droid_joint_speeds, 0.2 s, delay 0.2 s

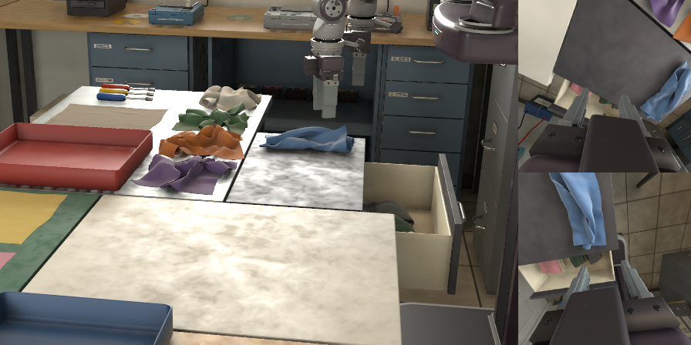R joints -36 45 -3 126 -1 12 37, 330 8 976, 0 -1 -100, 1 -100 1, 60. L joints 19 31 28 103 0 19 1, 399 304 973, 0 0 -100, 35 -94 0, 56. Torso joints 828. Base. Camera 327 2041 1456, 11 -93 -34, -99 -13 2

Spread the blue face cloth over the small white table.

[-0.07, 0.03, -0.01, -0.07, 0.01, 0.06, 0.06, 0.36, 0.00, 0.00, 0.00, 0.00, 0.00, 0.00, 0.01, 0.40, 0.000, 0.000, -0.030, 0.00]
